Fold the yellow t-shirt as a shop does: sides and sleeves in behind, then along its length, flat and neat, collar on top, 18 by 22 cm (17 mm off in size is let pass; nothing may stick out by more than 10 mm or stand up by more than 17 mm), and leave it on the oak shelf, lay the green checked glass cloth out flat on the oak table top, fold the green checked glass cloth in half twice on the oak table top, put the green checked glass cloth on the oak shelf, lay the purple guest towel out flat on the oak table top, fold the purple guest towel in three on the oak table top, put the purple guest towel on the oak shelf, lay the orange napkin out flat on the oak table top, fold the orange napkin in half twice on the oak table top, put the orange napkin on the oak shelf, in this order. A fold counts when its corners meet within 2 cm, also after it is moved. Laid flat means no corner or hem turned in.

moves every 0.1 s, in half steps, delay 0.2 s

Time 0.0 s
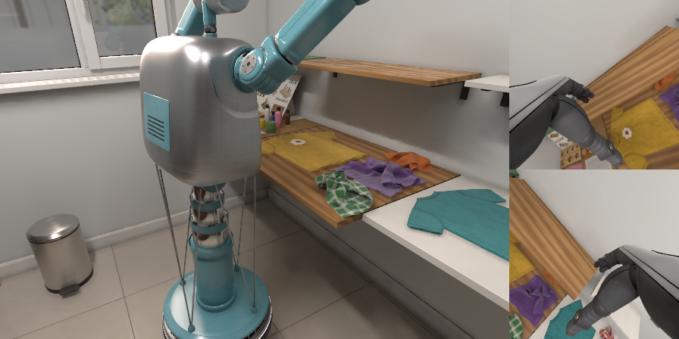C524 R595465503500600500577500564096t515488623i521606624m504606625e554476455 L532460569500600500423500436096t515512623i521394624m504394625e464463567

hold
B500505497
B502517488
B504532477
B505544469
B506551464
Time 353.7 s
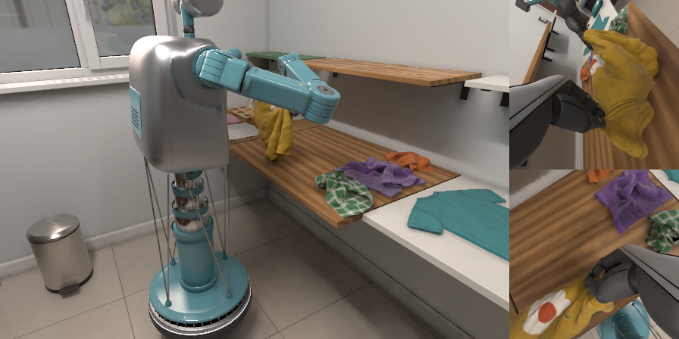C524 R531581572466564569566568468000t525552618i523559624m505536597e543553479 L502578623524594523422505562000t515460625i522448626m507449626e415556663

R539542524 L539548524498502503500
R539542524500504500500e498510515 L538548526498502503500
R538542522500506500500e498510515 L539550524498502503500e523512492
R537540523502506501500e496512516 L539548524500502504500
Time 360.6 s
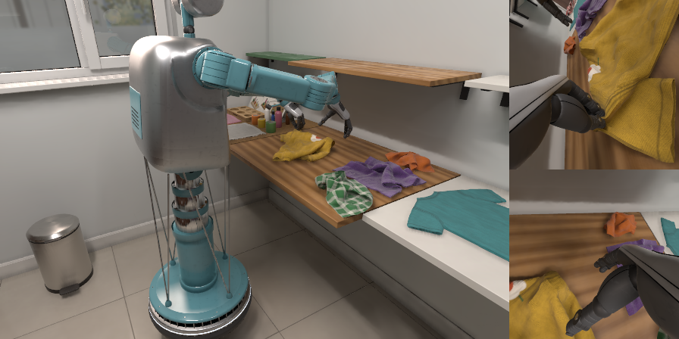C524 R579603583475591535590534475096t515488623i521605624m504606625e543548504 L551623653521595523426500567000t515460625i522448626m507449626e457565642

hold
hold
R493500501t500509501i500495501m500495500
R484500500497500498500t500515501i500489501m500489500
R467502497492500493500t500515501i500488501m500488500
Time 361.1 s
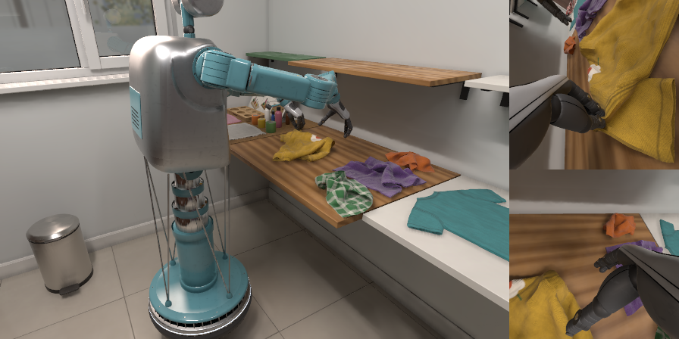C524 R579603583475591533591534475096t515488623i521605624m504606625e543548504 L551623653521595523426500567000t515460625i522448626m507449626e457565642

R450504495490500490500t500512500i500489500m500488500
R435506493485502489500t500512500i500489500m500488500
R426504493484502488500t500513500i500489500m500488500
R421506494485500487500t500513500i500489500m500488500
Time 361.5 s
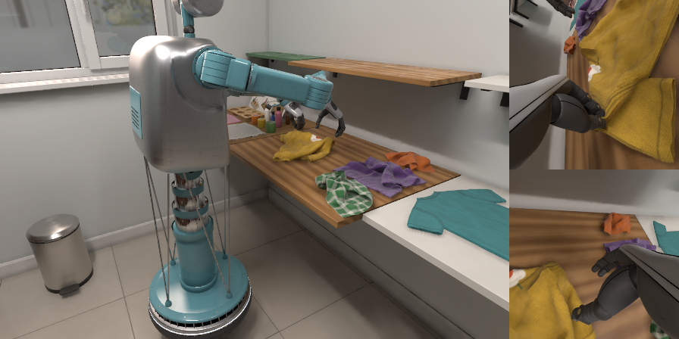C524 R571604582480594528592527473070t515506625i521590626m504592625e543548503 L551623653521595523426500567000t515460625i522448626m507449626e457565642

R421506494485500487500t500510500i500489500m500488500e494502522
R423510493484500488500t500508500i500488500m500488500e492502530
R425514494484502491500t500502499i500497499m500498499e488508533
R427524495486502492500t501516496i500490497m500495498
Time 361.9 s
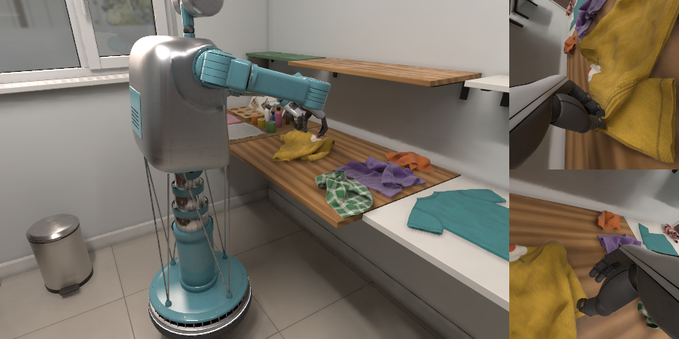C524 R555605580490598517594515470041t515520625i521576626m504576626e542550506 L551623653521595523426500567000t515460625i522448626m507449626e458565642

R433532497490502494500t500502500i500497500m500497500
R435538498491502495500t500506499i500494500m500496500
R435544498490502497500t501516495i500487497m500492498
R436544499492502498500t500499500i500499500m500499500
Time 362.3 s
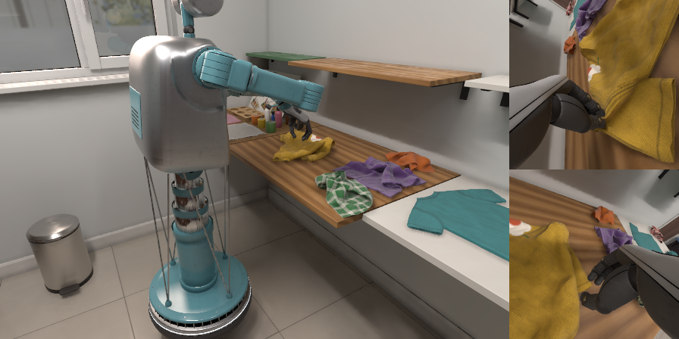C524 R540610578496600509594506468025t516529623i521568625m504570625e539553512 L551623653521595523426500567000t515460625i522448626m507449626e458565642

R439544498492502498500t499492502i500505501m500501501
R445540499493502496500e472524530
R452534500495502497500
R466522499496500500500
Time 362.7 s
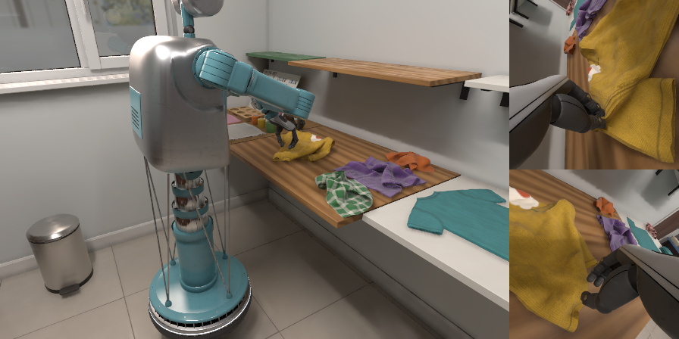C524 R527620578499600503594502466024t515529623i521567625m504568625e533561519 L551623653521595523426500567000t515460625i522448626m507449626e458565642

R480514498
R494506499498500499500
hold
hold
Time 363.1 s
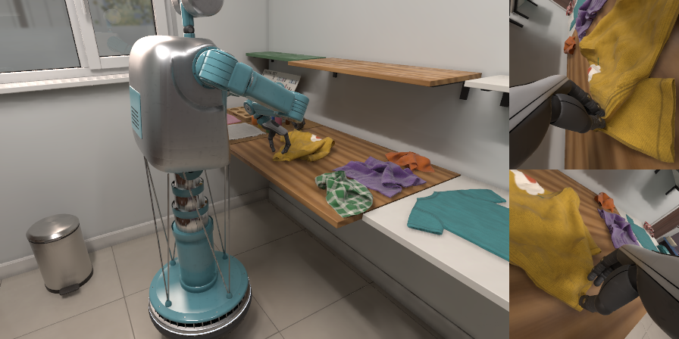C524 R520624577500600500594500466029t515525624i521569625m504569625e529564523 L551623653521595523426500567000t515460625i522448626m507449626e458564642

R500502500
R502506501
R502514504
R502520504
R503524502
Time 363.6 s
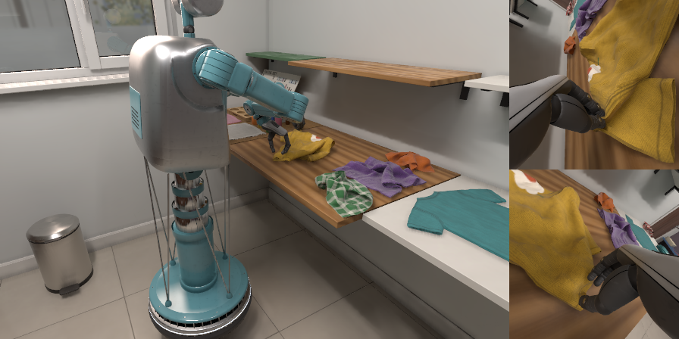C524 R521625578500600500594499465029t515525624i521569625m504569625e528565523 L551623653521595523426500567000t515460625i522448626m507449626e458564642

R503524502
R502520501
R502516501
R500514500
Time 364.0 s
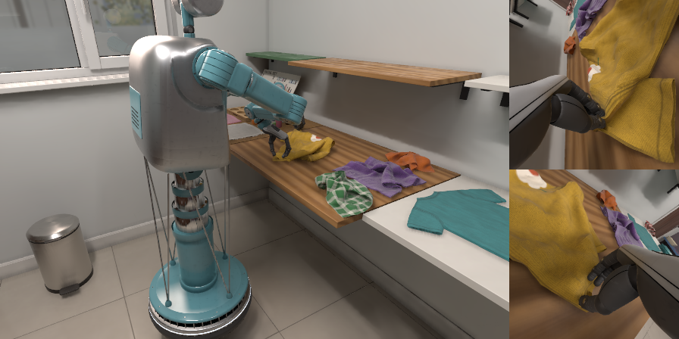C524 R521629578500600500594500465029t515525624i521569625m504569625e527566523 L551623653521595523426500567000t515460625i522448626m507449626e458564642

R499510502
R500506500
R500504500
hold
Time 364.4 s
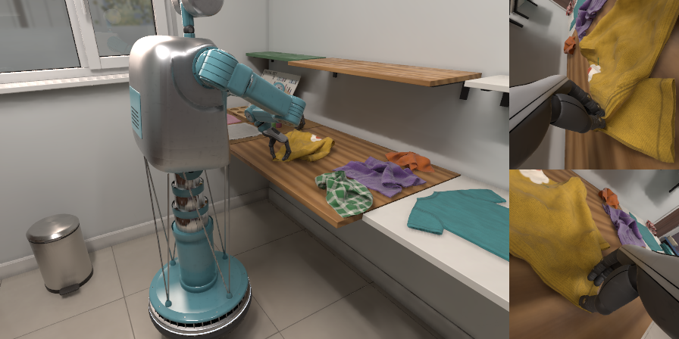C524 R521632578501600500594499466029t515525624i521569625m504569625e526568523 L551623653521595523426500567000t515460625i522448626m507449626e458564642

hold
Rt501499500
Ri500501501
Rt501505500i500496500m500496500
R498504499t500504500
Rt500504500i500495500m500496500
Rt500504500i500495500m500496500
Ri500495500m500496500
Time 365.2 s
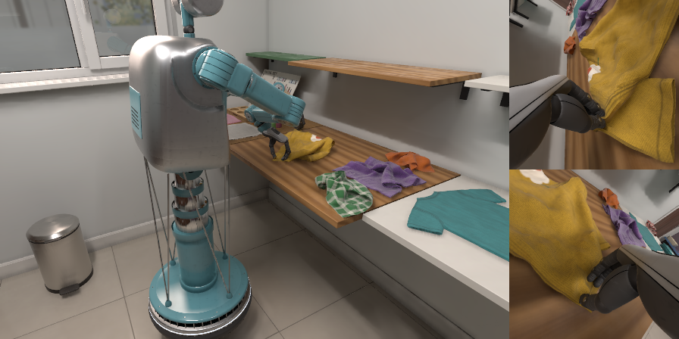C524 R521632579501600500594499466023t515528624i521566625m504566625e526568523 L551623653521595523426500567000t515460625i522448626m507449626e458564642

Rt500504500i500495500m500496500
Rt500504500i500495500m500496500
Rt500504500i500495500m500496501
Rt500504500i500494500m500496501
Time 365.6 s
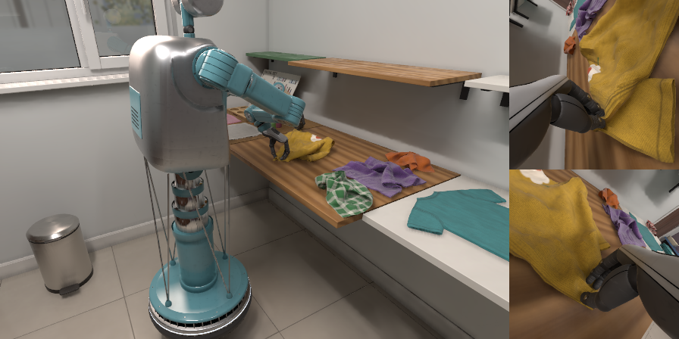C524 R521632579501600500594499466015t515531624i521561626m504561625e526568523 L551623653521595523426500567000t515460625i522448626m507449626e458564642

Rt500504500i500494500m500496500
Rt500505500i500493500m500495500
Rt500505500i500493499m500495500
Rt500506500i500492498m500495500
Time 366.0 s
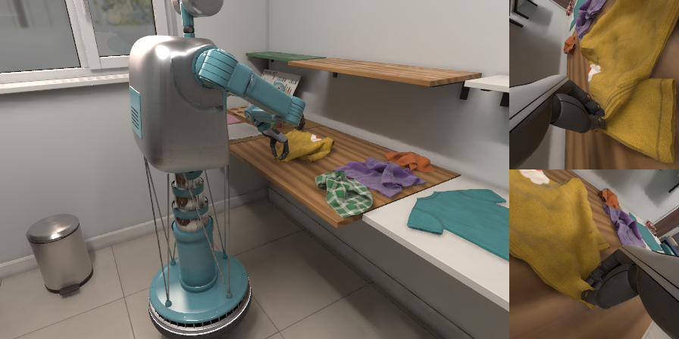C524 R521632578501600500594499466006t515534625i521555626m504556625e526568523 L551623653521595523426500567000t515460625i522448626m507449626e458564642

Rt500507500m500495500
R500506500t500503499m500495500
Rt501511496i499493497m500497498
Rt503526489i498483492m501492495
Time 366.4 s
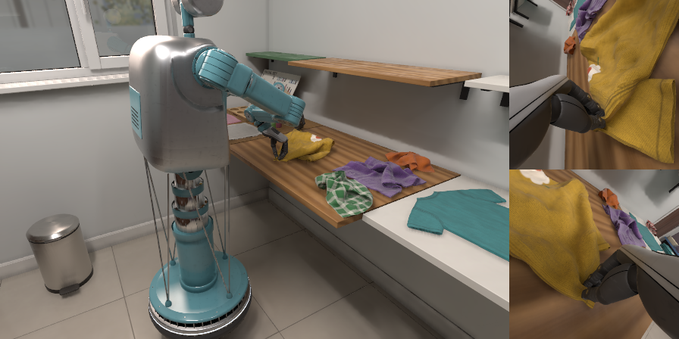C524 R521632579501600500594499466000t515537626i521551626m504551626e526568523 L550623653521595523426500567000t515460625i522448626m507449626e458564642

Rt505539481i497475487m501489493
Rt506542478i497472485m501487493
R498506499
hold
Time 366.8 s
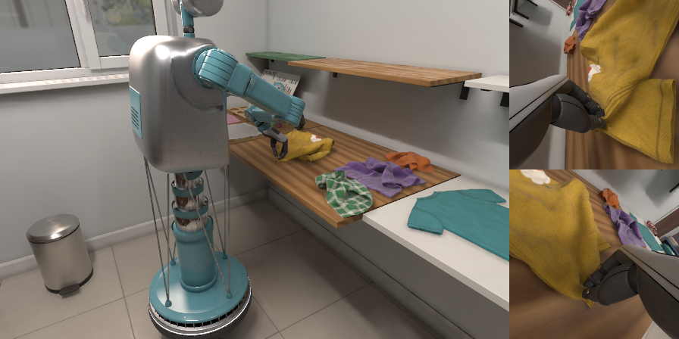C524 R521632579500600500594500466000t515538625i521550626m505550625e526568523 L550623653521595523426500567000t515460625i522448626m507449626e458564642

R498506499
R497506498
R496506500
hold
hold
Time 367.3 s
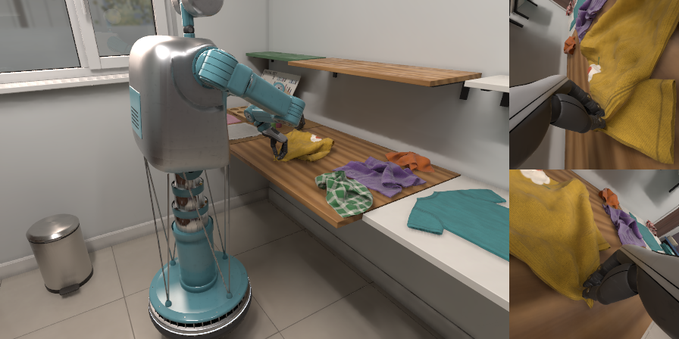C524 R521632579501600500594499466000t515538625i521550626m504550625e526568523 L551623653521595523426500567000t515460625i522448626m507449626e458564642

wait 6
R498502499
R498498499
R501490498
R502480497
R504474498e513484498
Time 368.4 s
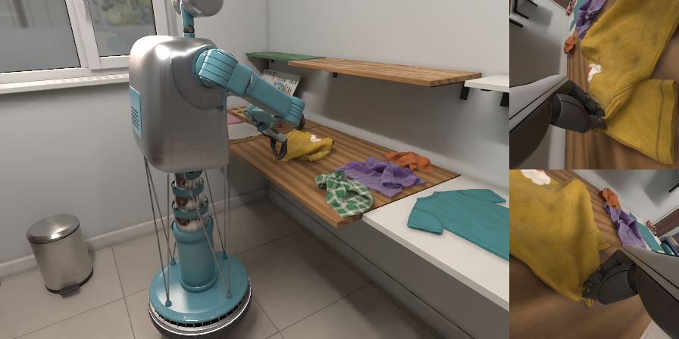C524 R521632579500600500594500466000t515538625i521550626m504550625e526568524 L551623653521595523426500567000t515460625i522448626m507449626e458565642

R504470498e513482501
R504470498
R503476499
R503482499
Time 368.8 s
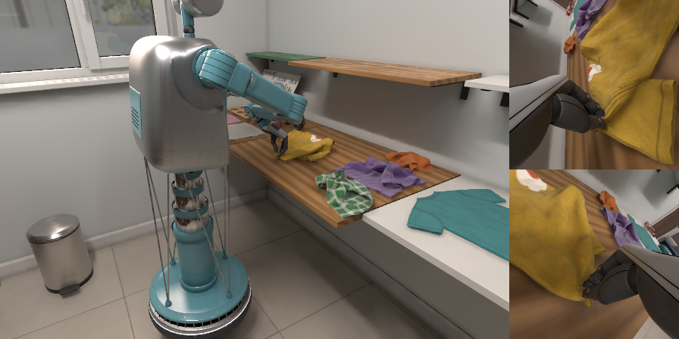C524 R521627578501600500594499466000t515538625i521550626m504550625e528565523 L551623653521595523426500567000t515460625i522448626m507449626e457565642

hold
R500496500
hold
hold
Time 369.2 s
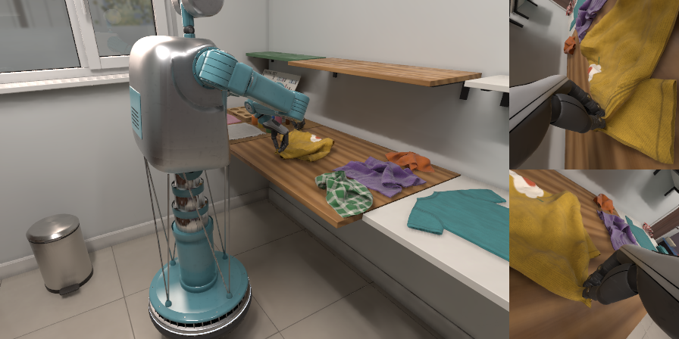C524 R522623578500600500594500466000t515538625i521550626m504550625e529564523 L551623653521595523426500567000t515460625i522448626m507449626e457565642

hold
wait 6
R502496497500498500500 L497496498500496500500
R507490492502494501500 L491490495499492502500
R513480485501488503500e527472481 L482480492498486503500
